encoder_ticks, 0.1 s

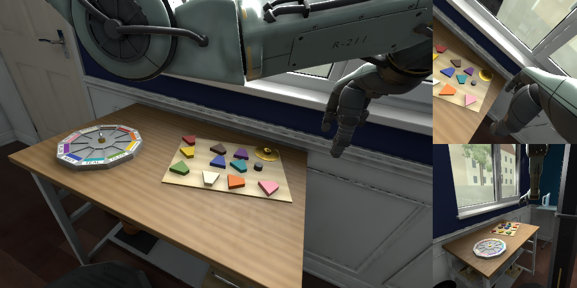R joints 75 39 68 36 -95 -69, 360 -582 255, 0 0 -100, 100 2 0, 60, tips 20 1 149, 20 107 150, 8 53 90, -13 48 80. Torso joints 779. Camera -65 -436 440, 82 20 -54, 30 -95 10
2905,2492,2819,2457,962,1258,60,20,1,149,20,107,150,8,53,90,-13,48,80,779

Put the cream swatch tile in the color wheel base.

2890,2411,2902,2458,959,1258,53,20,6,149,20,102,150,8,53,89,-13,48,81,780
